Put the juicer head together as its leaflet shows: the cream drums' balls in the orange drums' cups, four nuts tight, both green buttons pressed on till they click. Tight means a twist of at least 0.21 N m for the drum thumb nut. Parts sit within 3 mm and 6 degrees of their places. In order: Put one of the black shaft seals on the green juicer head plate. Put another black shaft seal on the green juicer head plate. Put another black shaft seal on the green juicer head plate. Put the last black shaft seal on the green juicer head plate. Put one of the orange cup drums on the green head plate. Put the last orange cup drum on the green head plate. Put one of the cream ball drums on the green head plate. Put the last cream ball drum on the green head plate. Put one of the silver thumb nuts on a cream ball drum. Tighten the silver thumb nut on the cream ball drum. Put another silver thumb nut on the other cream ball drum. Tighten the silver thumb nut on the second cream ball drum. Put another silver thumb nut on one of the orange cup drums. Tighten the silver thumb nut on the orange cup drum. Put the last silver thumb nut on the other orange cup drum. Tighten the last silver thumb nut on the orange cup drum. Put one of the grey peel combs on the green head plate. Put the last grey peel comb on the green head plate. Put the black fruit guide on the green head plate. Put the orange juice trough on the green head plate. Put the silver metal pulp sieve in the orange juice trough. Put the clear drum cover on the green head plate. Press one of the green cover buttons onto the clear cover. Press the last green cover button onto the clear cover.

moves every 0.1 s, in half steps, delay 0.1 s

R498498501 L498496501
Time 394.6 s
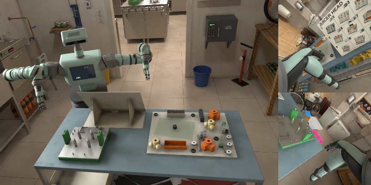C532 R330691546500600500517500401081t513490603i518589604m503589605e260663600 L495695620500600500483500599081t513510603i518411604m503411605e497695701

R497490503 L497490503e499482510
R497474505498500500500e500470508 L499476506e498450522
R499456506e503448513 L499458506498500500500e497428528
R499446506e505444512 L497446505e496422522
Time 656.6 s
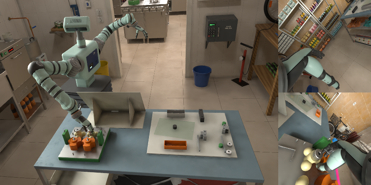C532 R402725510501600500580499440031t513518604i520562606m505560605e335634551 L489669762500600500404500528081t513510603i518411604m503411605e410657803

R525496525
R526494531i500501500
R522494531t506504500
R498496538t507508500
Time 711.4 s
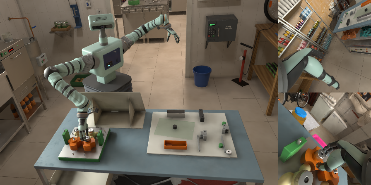C532 R399725499500600500487500401033t513518604i521566606m506562605e349649565 L556669720500600500422500562081t513510603i518411604m503411605e498657788

R520498474i500498500m500501500
R535498491
R538496494i500501500
R538498496t507504500
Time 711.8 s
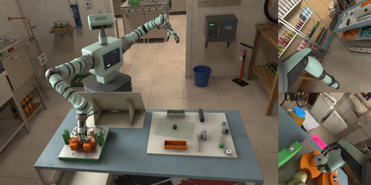C532 R401725494500600501487501401033t507514604i520560605m506561605e352652562 L556669720500600500422500562081t513510603i518411604m503411605e498657787

R530498521t509508500
R512498539t506508500
R482496529t501502500
R459496512t498500500
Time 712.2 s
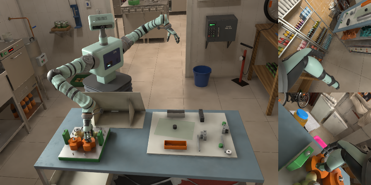C532 R407725498500600500487500401030t514518604i520561605m506561605e354652562 L556670720500600500422500562081t513510603i518411604m503411605e498657788

R448498513t498498500
R455498509m499493499
R471498481i499494499
R494496460i499493499m500499500
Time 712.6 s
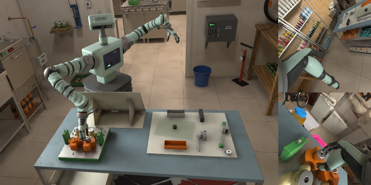C532 R400725499500600500487500401034t513518605i521567606m506562605e349649565 L556670720500600500422500562081t513510603i518411604m503411605e498657788

R520496474i500498500m500501500
R537498492
R541496492i500501500
R537496498t506505500
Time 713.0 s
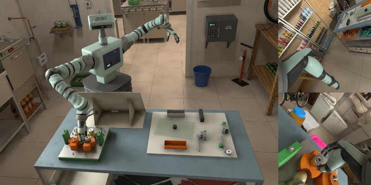C532 R400725494500600500487500401032t508515604i520560605m505561605e352652562 L556669720500600500422500562081t513510603i518411604m503411605e498657787

R528498522t507509500
R510498541
R482496529t501502500
R465496509t499500500
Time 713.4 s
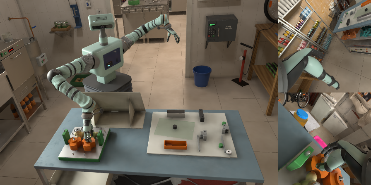C532 R407725498500600500487500401030t514518605i520561605m506562605e353652562 L556670720500600500422500562081t513510603i518411604m503411605e498657788

R471496502t499499500m499495499
Rt499499500m499493499
Rm499493499
R497498503m499493498
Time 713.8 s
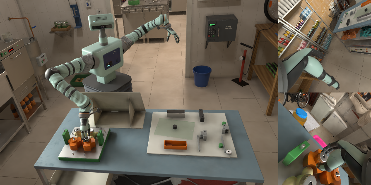C532 R403725498500600500487500401033t513518605i521563605m506565606e351651563 L556669720500600500422500562081t513510603i518411604m503411605e498657788

Ri499497500
R492498509m500493498
R474498515i499496500
R465498511m500493498
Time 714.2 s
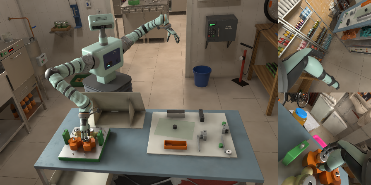C532 R402725498500600500487500401033t513518605i520564606m505563606e350650563 L556670719500600500422500562081t513510603i518411604m503411605e498657788

R475496482i499492499
R494496462i499492499m500502501
R518498473i500499500m500504502
R535500491i500502500m500504501
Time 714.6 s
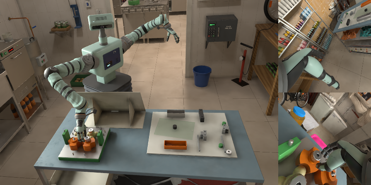C532 R398725496500600500487500401027t513518605i520559605m505556604e350651564 L555669720500600500422500562081t513510603i518411604m503411605e498657788

R541496492
R538496496t506504500
R528498520t508508500
R512498539t504507499
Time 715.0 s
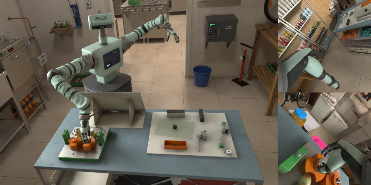C532 R405725494500600500487500401035t511513605i520560605m505560605e354654561 L556670720500600500422500562081t513510603i518411604m503411605e498657788

R481496529t501502500
R458496513t499500500
R448498513
R455498509t499499500i500499500m500493499
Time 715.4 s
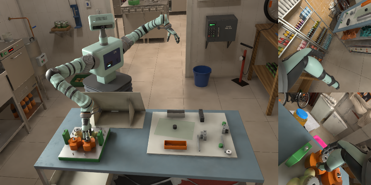C532 R404725498500600500487500401033t514519604i520562605m506566606e351651563 L556670720500600500422500562081t513510603i518411604m503411605e498657788

R471498481i499494499
R496496460i499494499m500499500
R520496472i500498500m500501500
R535498491
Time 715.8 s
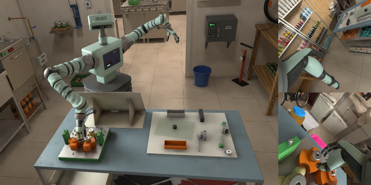C532 R398725495500600500487500401030t513518604i520561605m506560605e350651564 L555669720500600500422501562081t513510603i518411604m503411605e498657788

R540498494i500501500
R537496498t507505500
R528498520t508508500
R512498539t505507499
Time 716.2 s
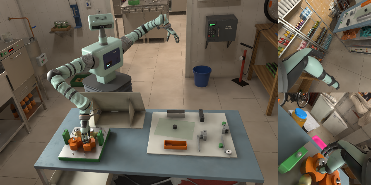C532 R405725494500600500487500401035t511513605i520561605m506561605e354654561 L556670720500600500422500562081t513510603i518411604m503411605e498657788

R482496529t500502500
R459496512t499499500
R448498511t498499500
R455498509t499499500m499493499
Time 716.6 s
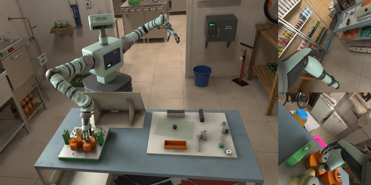C532 R404725498500600500487500401033t514519604i520562605m506566606e351651563 L556670720500600500422500562081t513510603i518411604m503411605e498657788

R471498481i499494500
R494496460i499494500m500499500
R520498474i500498500m500501500
R534498493
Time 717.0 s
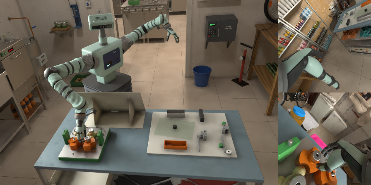C532 R397725496500600500487500401030t513518604i520561605m506560605e350651564 L555669720500600500422500562081t513510603i518411604m503411605e498657788

R540496494i500501500e526508485
R538498496t507504500
R530498521t508508500
R512498539t504507500
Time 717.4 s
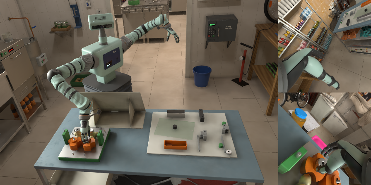C532 R405725494500600500487500401035t511513604i520561605m506561605e355653561 L556669720500600500422501562081t513510603i518411604m503411605e498657788

R482496527t500502500
R459496512t499500500
R448496513t498499500
R455496509t499499500i500499500m499494499
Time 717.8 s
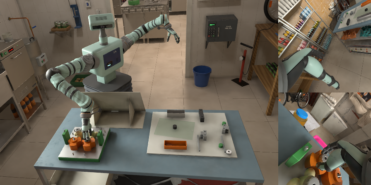C532 R405725498500600500487500401032t514519604i520561605m507566606e351650563 L556670720500600500421500562081t513510603i518411604m503411605e498657788

R471498481i499494499m499496499
R494496460i499493499m500499500
R520498474i500498500
R537498492
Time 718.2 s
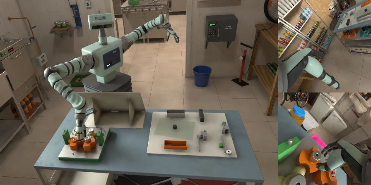C532 R397725496500600500487500401030t513518604i520561605m505560605e350650564 L555669720500600500422501562081t513510603i518411604m503411605e498657788

R540496494i500501500
R538496496t507504500i500501500
R530498521t509508500
R512498541t506508500
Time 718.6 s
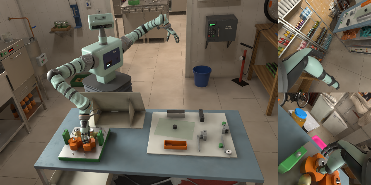C532 R405725494500600500487500401035t510513605i520560605m506561605e355653561 L556669720500600500422500562081t513510603i518411604m503411605e498657788

R482496529t501502500
R459496512t499500500
R446498511
R453498508m498493498
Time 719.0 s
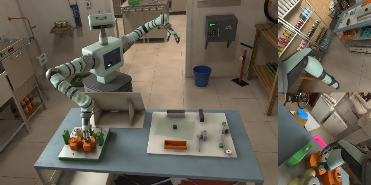C532 R405725498500600500487500401032t515519604i520561605m507566606e351651563 L556670720500600500421500562081t513510603i518411604m503411605e498657788

R471498481t499499500i498494500m499495499
R494496462i499494499m500499500
R520498474500500500500i500498500m500501500
R535498491
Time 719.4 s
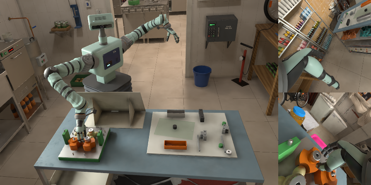C532 R398725495500600500487500401030t513518604i520561605m505560605e350650564 L555669720500600500422501562081t513510603i518411604m503411605e498657788

R541496492i500501500m500501500
R541496499t508502501
R536496524t514505501
R518498539t513509500
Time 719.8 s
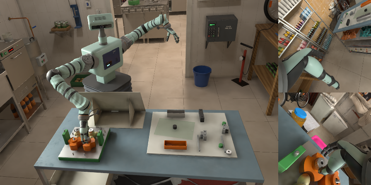C532 R404725494500600500487500401037t505511604i520561605m505561605e354653561 L555669720500600500422501562081t513510603i518411604m503411605e498657788

R486496528t503503500
R459496511t499500500
R446498513t497499500m499495499
R453496508m499493499
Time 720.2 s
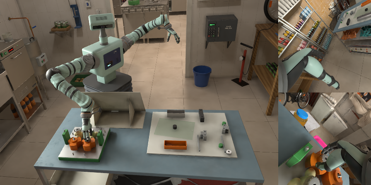C532 R404725498500600500487500401033t515518605i520561605m506566606e351651563 L557670720500600500421500562081t513510603i518411604m503411605e498657788

R469496481m499494499
R494496462i499494500m500499500
R520498474i500498500m500501500
R537498492
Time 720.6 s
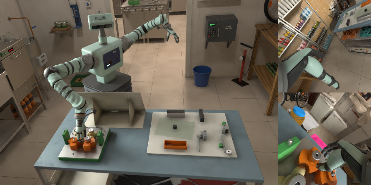C532 R397725496501600500487500401030t513518604i520562605m505559605e350650564 L555669720500600500422501562081t513510603i518411604m503411605e498657788

R541498492
R532496495t507503500i500501500
R506498511t510508500
R483500523t507510500
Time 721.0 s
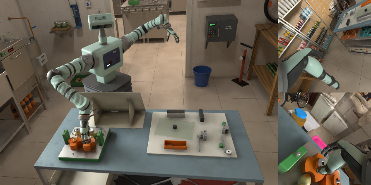C532 R405725494500600500487500401037t509511605i520560605m505561605e354653561 L556669720500600500422500562081t513510603i518411604m503411605e498657788

R482498519
Rt500502500
Rt498499500
Rt497503500i500496500m500496500
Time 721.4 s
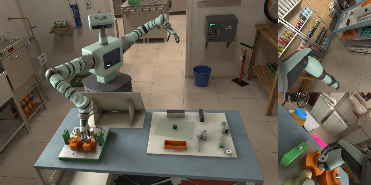C532 R402725497500600500487500401028t516520605i520561605m505561605e351651563 L556669720500600500422500562081t513510603i518411604m503411605e498657788

Rt498504500i500495500m500495500
Rt499505500i500495500
Rt499500500m501500500
Rt500510498i499496499m500496499
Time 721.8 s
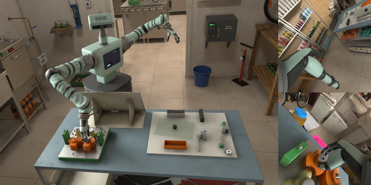C532 R402725497500600500487500401024t513521605i520558606m505558605e351651563 L556670720500600500422500562081t513510603i518411604m503411605e498657788

Rt502522493i499490497m500491496
Rt503532487i498485495m499485494
Rt503531487i498485495
R498496502500506500500t503531486i498484495m499485494
R498496500500528500500
R498496500500548500500
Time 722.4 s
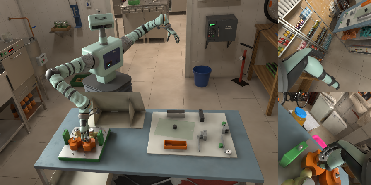C532 R402726497500600500485500401021t513523604i521557605m505557605e352652563 L556670720500600500422500562081t513510603i518411604m503411605e498657788

R498496502500554500500e534508483
R498496502500554500500t508531486m499484493
R498496502500554500500
R496496501500556500500
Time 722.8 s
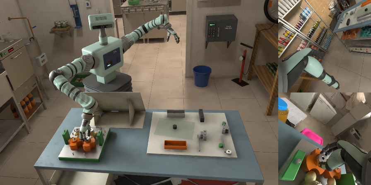C532 R403726497501600500454500411020t508524604i522555605m505557605e358654559 L556670720500600500422500562081t513510603i518411604m503411605e498657788

R496496501500556500500
R496496501500548502500t512531486
R498496502502528502500
Rt514531486i495485494
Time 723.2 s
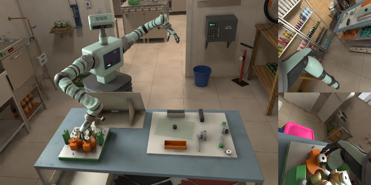C532 R403726497501600500420500440019t507524604i522554605m504556605e366657556 L556670720500600500422500562081t513510603i518411604m503411605e498657788

R495496503
Rt516531485
R498496502500500500500
hold
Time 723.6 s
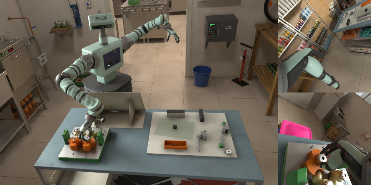C532 R403726497500600500418500443019t507524604i521555605m504556605e367657556 L556670720500600500422500562081t513510603i518411604m503411605e497657788

hold
Rt516532486
Rt512525491i497487496m501488496
Rt505509498i499496499m500496499
Rt500499500i500501500m500501500
Rt500499500i500501500m499501500
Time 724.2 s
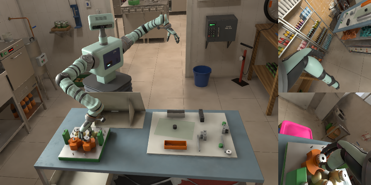C532 R403726497500600500418500442021t507522604i521556605m504557605e367657556 L556670720500600500422500562081t513510603i518411604m503411605e498657788

Rt501499500i500502500m499502500
Rt501499500i500502500m500502500
Rt502494500i500506500m500506500
Rt504492500i499507500m501506500
Rt505494500i499504500m501504500
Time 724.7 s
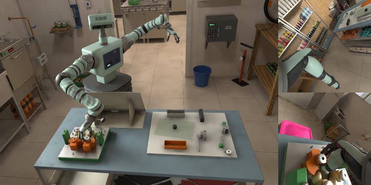C532 R403726496500600500418500443026t507520604i521558605m504559605e368657556 L556670720500600500422500562081t513510603i518411604m503411605e498657788

Rt504498500m501501500
R500498502500496500500
R497498503500470500500t501501500
R495496503498442498500
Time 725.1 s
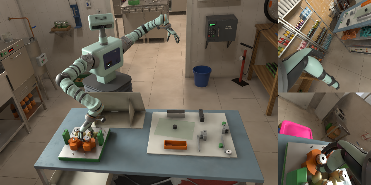C532 R403726497500600500419500442037t512514604i520564605m505564605e368657556 L556670720500600500422500562081t513510603i518411604m503411605e498657788

R495496503498430498500
R498496502500432500500
R500496502500458500500
R500496502500486498500
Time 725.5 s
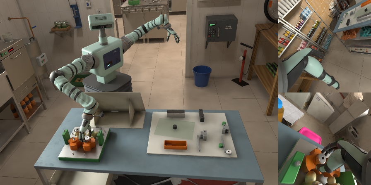C532 R402726497500600500449500414036t512515604i520564605m505564605e357654560 L556670720500600500422500562081t513510603i518411604m503411605e498657788

hold
Rt500502500i500497500m500497500
Rt500505500i500495500m500495500
Ri500495500m500495500
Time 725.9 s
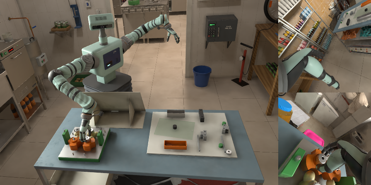C532 R403726497500600500460500408036t512515604i520563605m505564605e356653560 L556670720500600500422500562081t513510603i518411604m503411605e498657788

R498498502i500495500m500495500
Rt500503500i500495500m500495500
Rt500503500i500499500m500495500
R500498502500502500500m501500500
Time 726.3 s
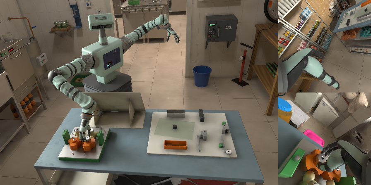C532 R402726497500600500460500408025t512520604i521557606m505557606e356653560 L556670720500600500422500562081t513510603i518411604m503411605e498657788

R500498502500520500500t501510498i499493498m500495498
R500496502500538500500t502521493i498487496m500489495
R500496502500548500500t504530488i497482494m499484493
R500498502500550500500i497484495
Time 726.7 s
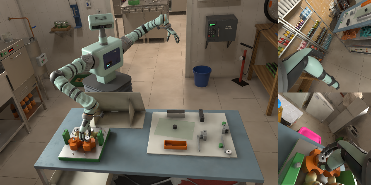C532 R402726497501600500443501418021t510522604i521556605m505556605e359654559 L556670720500600500422500562081t513510603i518411604m503411605e498657788

R498496502500550500500i497483495m499483493
R497496503500546500500t510529488
R497496505500528500500t512529488i497485495
hold
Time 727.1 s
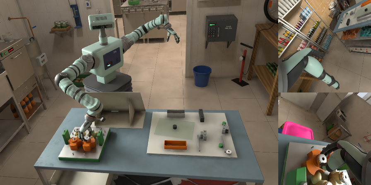C532 R403726496501600500419501441019t504523603i521554605m505556605e366657556 L556670720500600500422500562081t513510603i518411604m503411605e498657788

Rt515529488m499482492
R497496505
R499496504500500500500t516529488i497484494m499483492
hold
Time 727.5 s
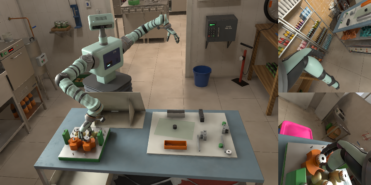C532 R402726496501600500418501442019t506523603i521554605m506555605e367657556 L556669720500600500422500562081t513510603i518411604m503411605e497657788

hold
Rt516530487
R500496502500500500500
hold
Rt517530486
hold
Rt516530488m498484493
Rt509514496i498492497m499492497
Rt499500500i500499500m501500500
Rt500499500i500501500m501501500
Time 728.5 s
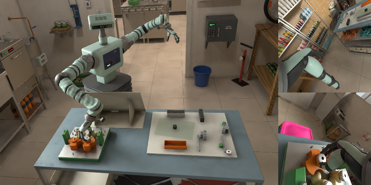C532 R402726497501600500419500441019t507523604i522555605m505555605e367658556 L556669720500600500422500562081t513510603i518411604m503411605e498657788

Rt500498500i500502500m501502500
Rt501498500i500502500m500502500
Rt501497500i500503500m500503500
Rt503493500i499507499m500508499
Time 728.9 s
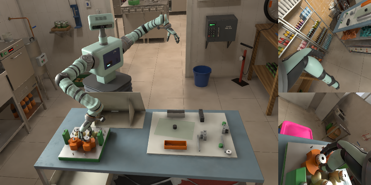C532 R402725497501600500419500442025t506520604i522557606m506558605e367658556 L556670720500600500422500562081t513510603i518411604m503411605e498657788

Rt504495501i498506500
Rt505497501m500503500
hold
hold
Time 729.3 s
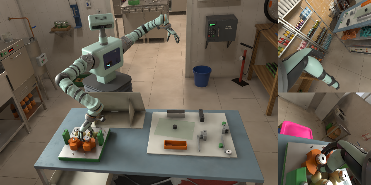C532 R403725497501600500419500442037t510515604i521564605m506565605e367658556 L556670720500600500422500562081t513510603i518411604m503411605e498657788

R504474501500498500500m499499500
R512448501500492500500t501499500i500501500m499501500
R528438502500484500500
R543438501500478500500m500501500
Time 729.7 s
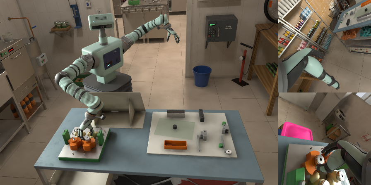C532 R404720496501600500420500440037t512515605i520564606m505564605e366655556 L556670720500600500422500562081t513510603i518411604m503411605e498657788

R549448498500478500500
R549462498500482500500
R541474499500486500500
R531482499500488500500
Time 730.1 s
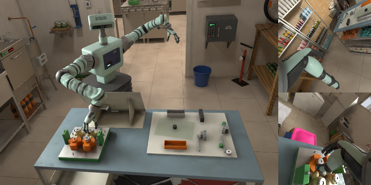C532 R414710496500600500430500428038t513514605i520565606m505565605e370652556 L556670720500600500422500562081t513510603i518411604m503411605e498657788

R516490499
hold
hold
hold
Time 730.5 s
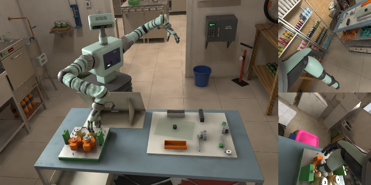C532 R419708496500600500434500425038t513514605i520565606m505565605e373652555 L556670720500600500422500562081t513510603i518411604m503411605e498657788

hold
B503502500
B509505500
B517509500
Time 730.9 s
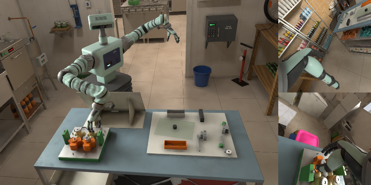C532 R419707496500600500434500425038t513514605i520565606m505565605e373652555 L556669720500600500422500562081t513510603i518411604m503411605e498657788

B523513499
B529517499
B535521500
B541524500
